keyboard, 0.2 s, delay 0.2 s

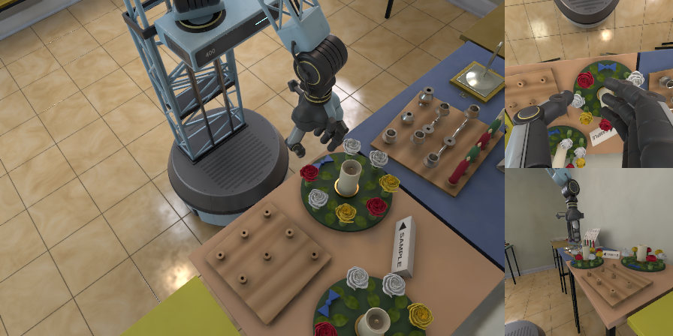R 89 823 586, 0 100 -1, 86 1 50, 50, tips 0 -40 177, 30 34 178, 0 34 178, -30 34 178. Camera 1825, -7 84 53, 100 9 0

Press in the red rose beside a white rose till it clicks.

> a4 r10 w1 x2
